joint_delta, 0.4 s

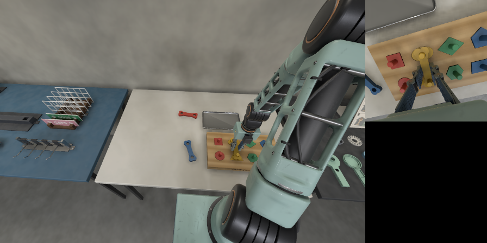R joints 23 36 6 128 -13 16 -6, 382 -114 59, 0 0 -100, 1 -100 0, 23. Torso joints 362. Base. Camera -5 140 751, 61 4 -79, 7 -100 0

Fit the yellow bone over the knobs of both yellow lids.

R500500500500500500500511
